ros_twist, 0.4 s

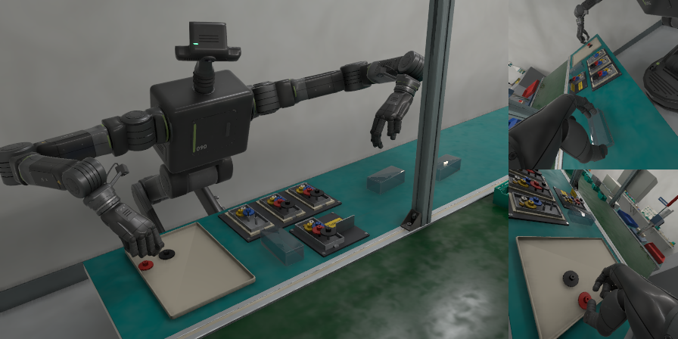R 486 -373 33, 0 0 -100, 82 58 0, 7, tips 18 31 106, 18 63 108, 6 43 74, -10 40 66, -21 39 60. L 502 379 121, 0 0 -100, -17 99 0, 59, tips 15 -10 125, 24 -84 125, 6 -84 125, -10 -40 66, -21 -39 60. Base. Camera 1400 -604 661, -78 46 -43, 54 84 -7

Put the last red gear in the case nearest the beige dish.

right_twist: {linear: {x: 0.002, y: -0.004, z: -0.044}, angular: {x: 0.00, y: 0.00, z: 0.00}}
right_gripper: {position: 0.007}
right_thumb: {thumb_x: 0.000, thumb_y: 0.000, thumb_z: 0.000}
right_index: {index_x: 0.000, index_y: 0.000, index_z: 0.000}
right_middle: {middle_x: 0.000, middle_y: 0.000, middle_z: 0.000}
right_ring: {ring_x: 0.000, ring_y: 0.000, ring_z: 0.000}
right_little: {little_x: 0.000, little_y: 0.000, little_z: 0.000}
left_twist: {linear: {x: 0.000, y: 0.000, z: 0.000}, angular: {x: 0.00, y: 0.00, z: 0.00}}
left_gripper: {position: 0.060}
left_thumb: {thumb_x: 0.000, thumb_y: 0.000, thumb_z: 0.000}
left_index: {index_x: 0.000, index_y: 0.000, index_z: 0.000}
left_middle: {middle_x: 0.000, middle_y: 0.000, middle_z: 0.000}
left_ring: {ring_x: 0.000, ring_y: 0.000, ring_z: 0.000}
left_little: {little_x: 0.000, little_y: 0.000, little_z: 0.000}
cmd_vel: {linear: {x: 0.000, y: 0.000}, angular: {z: 0.000}}
